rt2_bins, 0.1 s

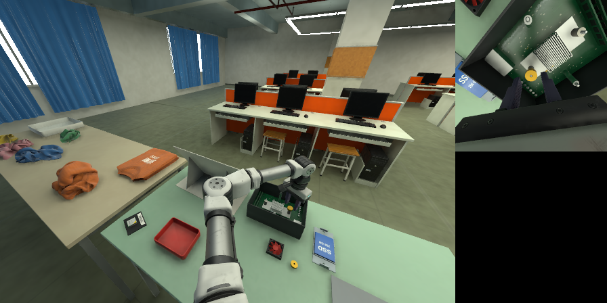R 789 -202 95, 1 0 -100, 74 67 1, 37. Base. Camera 259 15 671, 85 14 -51, 16 -99 0

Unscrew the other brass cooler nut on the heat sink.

0 128 128 124 128 128 127 169 128 128 128
